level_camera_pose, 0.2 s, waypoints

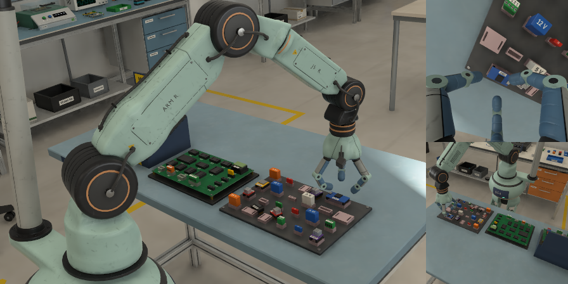R 256 689 1142, -1 100 0, -72 -1 69, 49, tips 0 -36 138, 26 15 133, -27 15 133. Base. Camera 740, -4 43 90, 100 9 0
R564672535499600500428499569049t500500500i500500500m500500500 B500500500

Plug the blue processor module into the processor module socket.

R564673535500600500428500569035t500507500i493496497m507496497
